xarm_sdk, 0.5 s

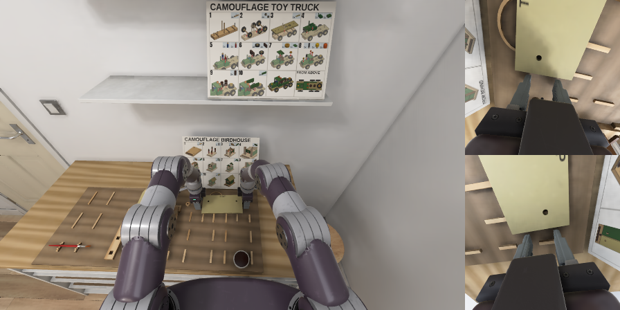R 548 -60 32, 0 0 -100, 100 3 0, 44. L 538 188 32, 0 0 -100, -100 -4 0, 44. Base. Camera 28 2 868, 72 1 -69, 2 -100 0
right.set_servo_cartesian([547.7, -60.1, 32.4, 179.8, 0.2, 92.0])
right.set_gripper_position(396)
left.set_servo_cartesian([538.4, 187.9, 32.2, -179.8, 0.0, -87.7])
left.set_gripper_position(402)
base.move(0.0, 0.0, 0.0)

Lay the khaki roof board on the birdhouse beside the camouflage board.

right.set_servo_cartesian([547.4, -50.4, 28.9, 179.7, 0.2, 92.0])
left.set_servo_cartesian([538.4, 178.5, 29.3, -179.7, 0.0, -87.7])
base.move(0.0, -0.1, 0.0)
